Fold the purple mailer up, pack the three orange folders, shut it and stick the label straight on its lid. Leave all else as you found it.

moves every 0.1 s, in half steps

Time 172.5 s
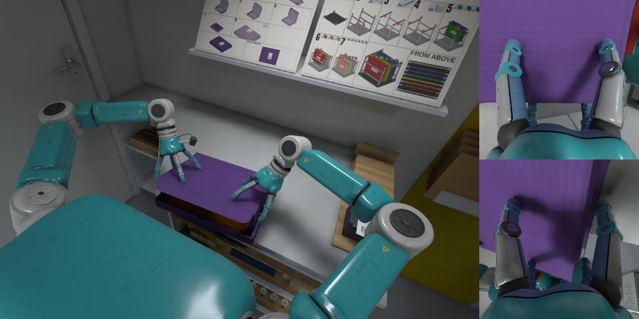C542 R517645366454588486532502405126t500427623i570500624m500568625r426500622e582601313 L456645391523588459539453421126t500574623i573500624m500429624r431500625e372605402

R506518489510496479500i503500499m500504499 L487518495520504508500r497500499
R500520492512496479500t500502500m500504498 L492520493522504507500t500498501r496500498
R499518494510496481500i501500499r503500501 L496518493522504505500
R499510494506498489500t500502500m500502499 L497510495513502503500
L498502498504500501500
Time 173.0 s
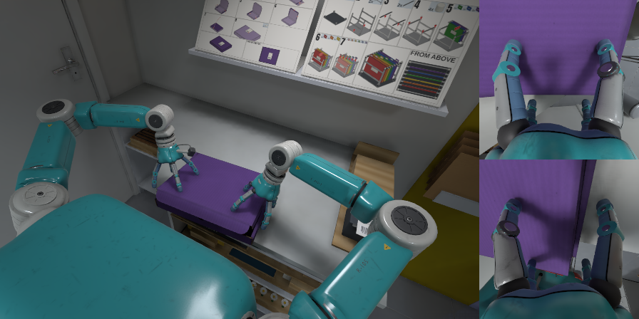C542 R519651364471595493536504407126t500428623i572500624m500572623r428500623e582599313 L453650391516595475538470413126t500573623i572500623m500428624r428500623e372604402

R500498498
Rr502500501 Lt500498500
R498494498t500505500i496500500m500495500r505500501 Li498500500
R493466497502496498500t500512500i488500500m500488500r512500500 L500498498
R487440497503488495500t500512500m500488500
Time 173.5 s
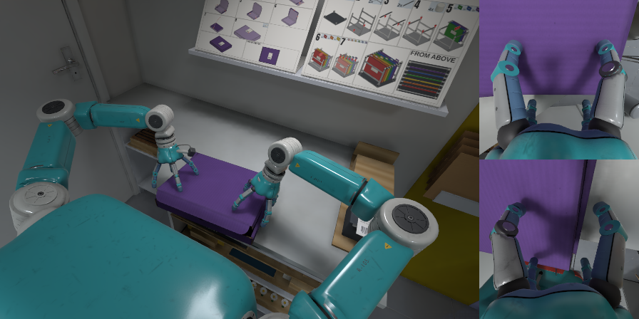C542 R518646364472596493538505408116t500436623i565500624m500565624r436500624e581597313 L454650391516596475538471412126t500572623i571500623m500428624r427500623e372604402

R474448495507474492500t500510499i490500499m500489499r510500499
R464474494510462490500t500506500i490500500m500489500r510500500 Li499500500
R458490493512456489500t500504500i489500500m500488500r511500500
R457494491512456489500t500504500i488500500m500488500r512500500 Li500500501
R457494489510456488500t500505500i489500500m500488500r511500500 Lt500500501i501500501
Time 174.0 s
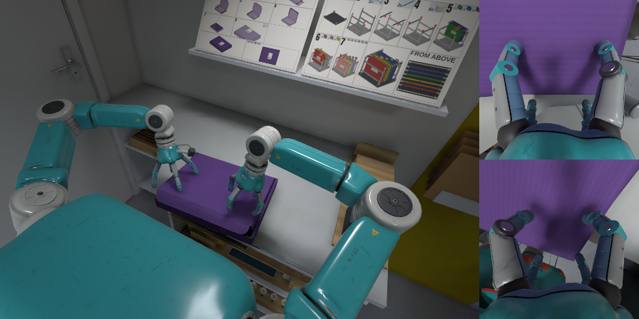C542 R508641362484599495569507428089t500446623i549500623m500548623r451500623e574592319 L454650391516596475538471412126t500572623i572500623m500428624r427500623e372604402

R457494491510456488500t500507500i489500500m500488500r511500500
R457496491512456487500t500508500i494500500m500495500r505500500e464480524
R457494489512456489500t500509500i495500500m500495500r505500500e464480522
R457494491512456489500t500509500i496500500m500497500r504500500
R457496491510456488500t500499500
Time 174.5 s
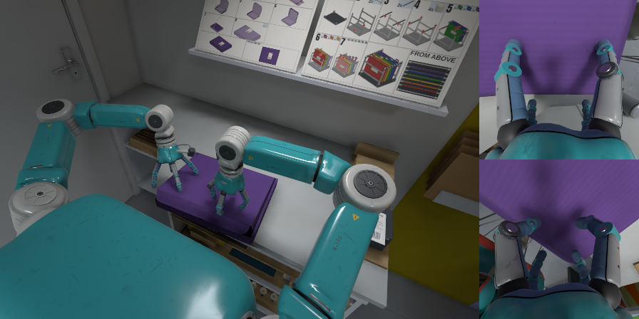C542 R497641360497600501593503464068t500458623i540500623m500539623r460500623e564588326 L454650391516595475538471412126t500572624i572500624m500428624r427500623e372604402

R459494491510456488500t500513498i476500494m500477494r524500494 Lt500500499
R457494489512456489500t500504500i498500500m500499500r501500500 Li500500499
R457494489512456489500t500512498i486500497m500487497r513500497 Lt500501499
R459496491512456487500t500498501i510500502m500510502r490500502
R459494491512456487500
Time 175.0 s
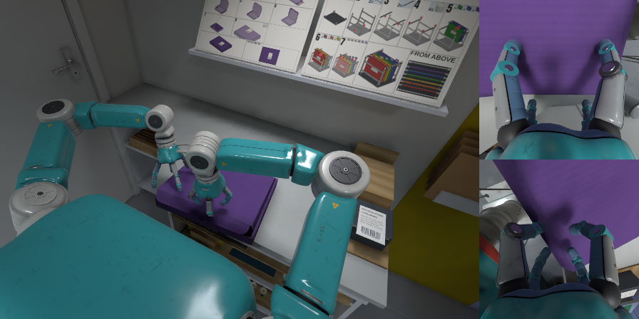C542 R486640358507599512600493506052t500465623i531500622m500531622r469500622e553585332 L454650391516596475538471412126t500573623i573500623m500428624r427500623e372604402

R457494489510456490500
R459496489510456490500t500498500
R461498490512458489500
R476504493514474489500
R490514494515492493500
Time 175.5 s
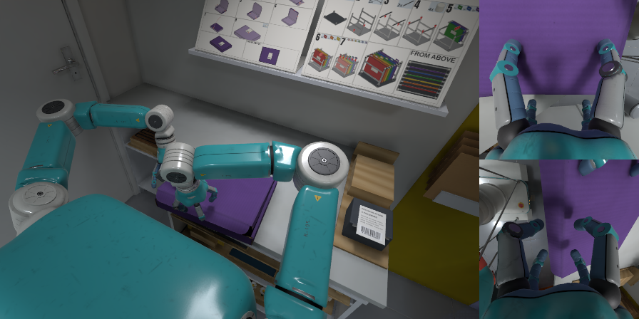C542 R477641356511596526591480536063t500462623i538500623m500538623r462500623e543582335 L453650391516596475538471412126t500573623i573500623m500428624r427500623e372604402

R497520495515500495500 Lt500500501
R499520494515500495500 L504492501502500500500
R497520495515500493500 L524462517508500498500t500499501
R499518494515500493500 L549432538518500498500t500499500
R499510496 L578442559528500496500e572468513
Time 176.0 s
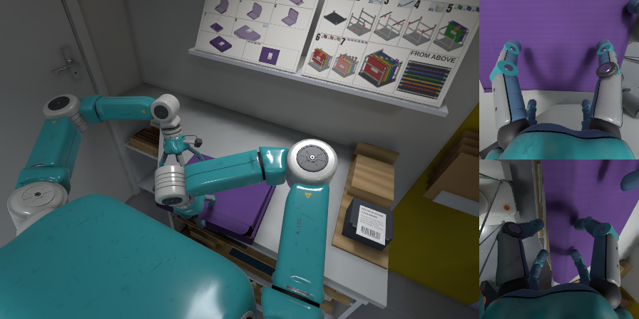C542 R477646355516591538590471533063t500462623i538500623m500538623r462500623e539582336 L459643395517597482538476411126t500573624i573500623m500428624r427500623e378601403

R500502498 L597468571533500493500e585478512
Re500494498 L603482578535500492500e592486509
L605482579535500492500
L607482579537500492500
L606488581535498492500
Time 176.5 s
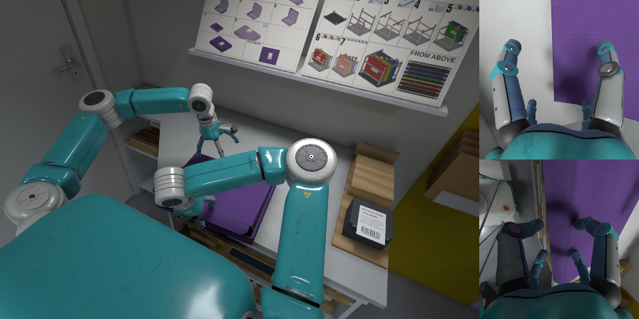C542 R477647355516591539590470533063t500462623i538500623m500538623r462500623e538581336 L490636419524596516538506408126t500572623i573500623m500428624r427500623e403596404

L598506585527498494500
L590526585518500496500
L574536578
L560538567503500497500
L549538557
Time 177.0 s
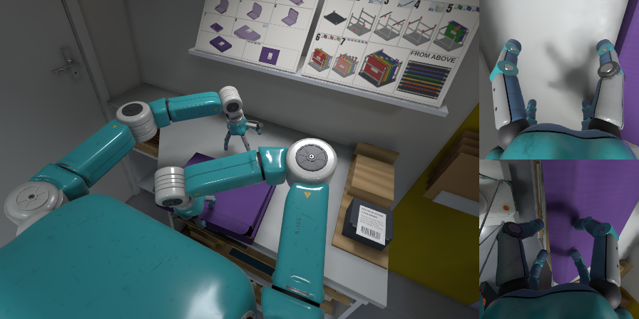C542 R477647355516591539590470533063t500462623i538500623m500538623r462500623e538581336 L511644440525593525539514409126t500572623i573500623m500428624r427500623e429601399

L527542531
L507546503502500500500
L494548491
L494542489
L496528493
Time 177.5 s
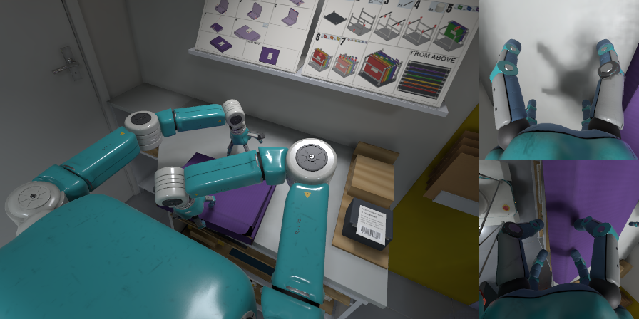C542 R477647355516591539590470533063t500462623i538500623m500538623r462500623e538581336 L513657441525593526539515409126t500572623i573500623m500428624r427500623e433608398

hold
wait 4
L500494498
hold
hold
hold
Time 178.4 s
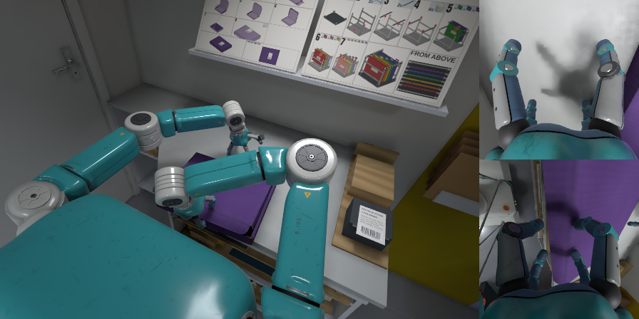C542 R477647355516591539590470533063t500462623i538500623m500538623r462500623e538581336 L513657441526593526539515409126t500572623i573500623m500428624r427500623e433609398

R501502506
R505506513
R511504520
R512502528
R514502534
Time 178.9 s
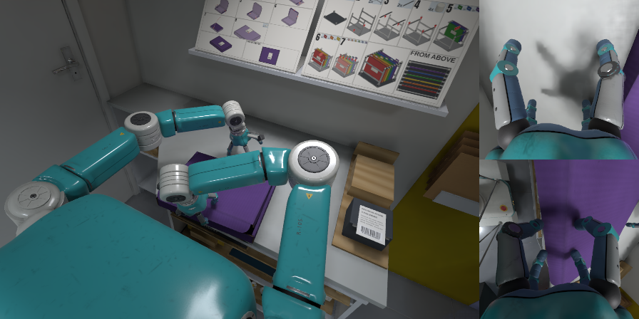C542 R478647359516591539590470533063t500461623i538500623m500538623r462500623e540582336 L513657441526593526539515409126t500572623i573500623m500428624r427500623e433609398

R514502534
R516502533
R515502531502502500500t500501500m500501500
R511502522508500498500
R505504513513500495500
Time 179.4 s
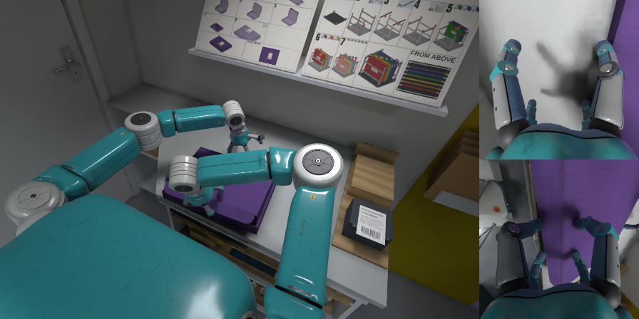C542 R482648368516590541590469532064t500461623i538500623m500539623r460500623e543584336 L513657442526593526539515409126t500571624i573500623m500428624r427500623e433609398

R505502511515500495500 Lt500502499
R505502513511500495500 Lt500503499
R508500517500500500500t500502500r503500499
R509498521491502504500m500499500 Lt500504499
R512498526487502505500r504500499 L499500494t500505498
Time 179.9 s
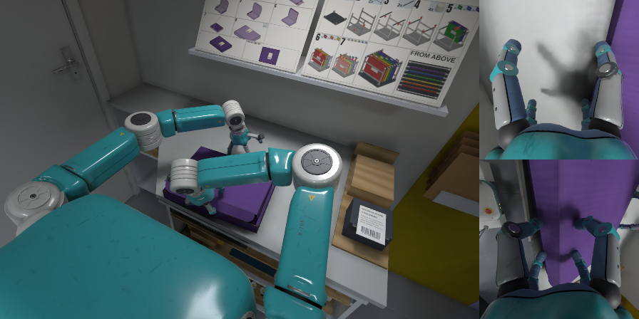C542 R483649370517588544589467531067t500459624i539500623m500539622r459500623e543584336 L513656442526593527539515409126t500570625i573500623m500428624r430500624e433609398

R514500528487502505500t500504499r506500499 Lr497500499
R517502529489502505500t500506499i498500501r508500499 Lt500507497r495500498
R517504529492502502500m500498502r510500498 Lt500509496r492500497
R516504525494502501500t500509499r511500498 Lt500510495
Rt500510499i497500502m500497503r513500498 Lt500512495r489500496
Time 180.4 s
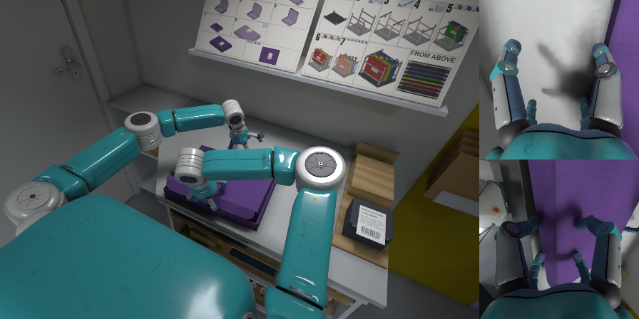C542 R483648373514592538590472534070t500457624i539500622m500540622r455500624e545586336 L513656443526592528540516410126t500567625i573500623m500428624r434500626e433609398

Rt500511498r514500497 Lt500513494r488500494
Rt500512498i497500503r515500497 Lt500514494r487500494
Rt500513497m500496503r516500496 Lt500515493r486500493
R516506525t500514497r518500496 L500504480t500516493r484500493
R519504529t500515497m500495503r519500495 L499504476t500517492r482500492
